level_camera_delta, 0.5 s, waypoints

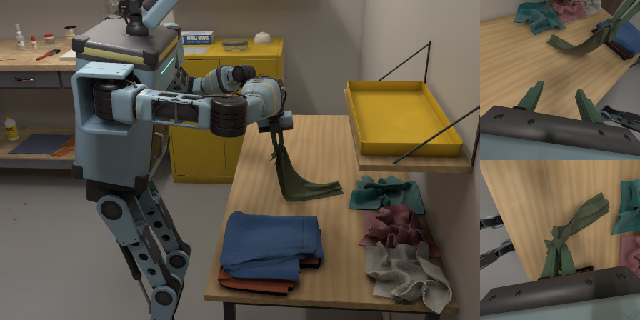R 103 728 1542, 13 99 5, 99 -12 -10, 8. L 77 735 1808, 40 70 -59, -83 -1 -56, 63. Base. Camera 1717, -2 45 89, 100 4 0

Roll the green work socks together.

R548449468498473491499 L500499500 B500500500
